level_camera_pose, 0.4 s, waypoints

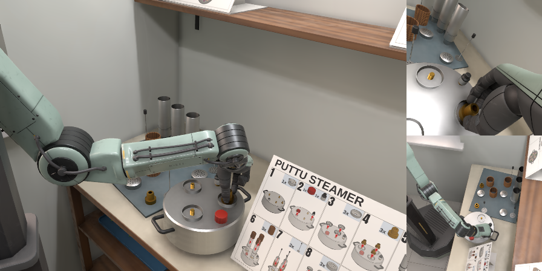R 90 617 780, 0 100 0, 29 0 96, 24, tips 19 35 149, 31 77 150, 8 78 149, -13 48 79. Base. Camera 752, 2 49 87, 100 -3 0
R523654445500600500529500596024t500500500i500500500m500500500r500500500 B500500500

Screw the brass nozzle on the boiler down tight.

R523654445499600500529501596024r500500499 B500500499
